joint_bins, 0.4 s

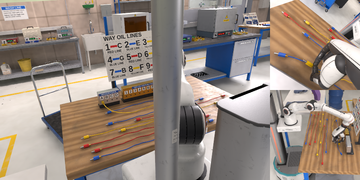R joints 32 63 39 -58 124 109, 610 -424 38, 19 -6 -98, -98 5 -19, 0, tips 24 58 154, 26 77 157, 9 64 89, -15 61 80, -32 59 72. Torso joints 530. Base. Camera -323 354 590, 82 -41 -41, -47 -88 -6

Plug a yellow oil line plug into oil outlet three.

118 99 177 135 96 129 0 128 128 128 128 128 128 128 128 128 128 128 128 128 128 128 128 128 128 128
